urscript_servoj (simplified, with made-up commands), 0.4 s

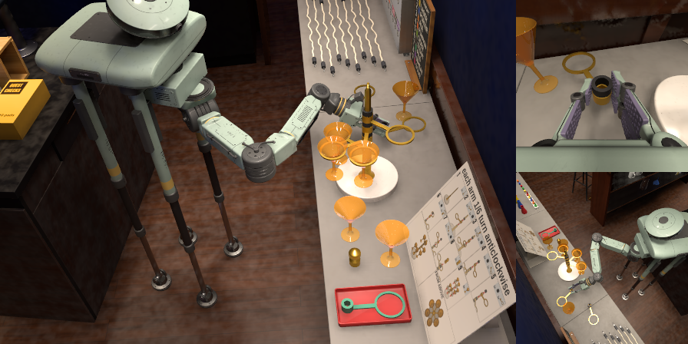R joints 38 93 -89 123 -151 79 86, 815 189 926, 89 11 -44, 13 -99 0, 29. Torso joints 601. Base. Camera 1136 -1261 2209, -36 62 -70, 91 39 -12
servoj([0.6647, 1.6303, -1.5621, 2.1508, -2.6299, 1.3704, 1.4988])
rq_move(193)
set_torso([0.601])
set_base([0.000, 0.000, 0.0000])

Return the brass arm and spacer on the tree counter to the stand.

servoj([0.6816, 1.6528, -1.5154, 2.1525, -2.5823, 1.3694, 1.4707])
rq_move(254)
